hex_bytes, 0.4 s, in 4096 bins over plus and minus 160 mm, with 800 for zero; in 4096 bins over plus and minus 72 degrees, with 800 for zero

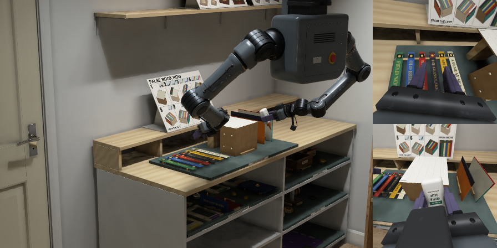R 408 703 2951, -75 37 54, 52 -16 84, 43. L 66 761 2812, -44 61 66, 83 -1 56, 42. Base. Camera 911, 0 24 97, 100 0 0

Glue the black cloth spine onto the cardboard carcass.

80080080080080080093B6988ABB1E90C7C57398C5800800800
